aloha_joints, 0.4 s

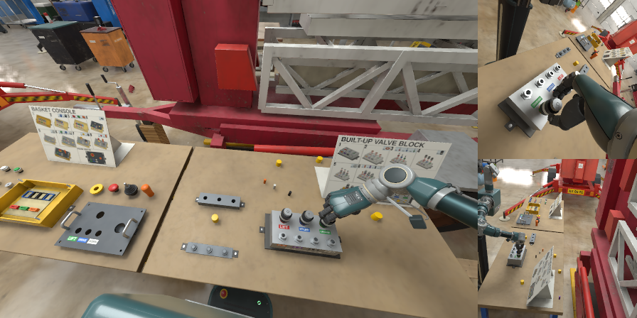R joints 82 74 -104 102 123 -67 -97, 396 -268 145, 2 1 -100, -35 94 0, 38, tips 14 18 124, 23 71 125, 7 72 125, -10 40 66, -21 39 59. Torso joints 829. Base. Camera 130 9 697, 64 13 -76, 19 -98 0
[1.435, 1.290, -1.822, 1.773, 2.145, -1.175, -1.692, 0.40, 0.014, 0.018, 0.124, 0.023, 0.071, 0.125, 0.007, 0.072, 0.125, -0.010, 0.040, 0.066, -0.021, 0.039, 0.059, 0.829, 0.000, 0.000, 0.000]

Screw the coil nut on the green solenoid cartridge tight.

[1.427, 1.188, -1.799, 1.703, 2.113, -1.377, -1.916, 0.36, 0.014, 0.021, 0.124, 0.024, 0.071, 0.125, 0.007, 0.071, 0.125, -0.010, 0.040, 0.066, -0.021, 0.039, 0.059, 0.829, 0.000, 0.000, 0.000]
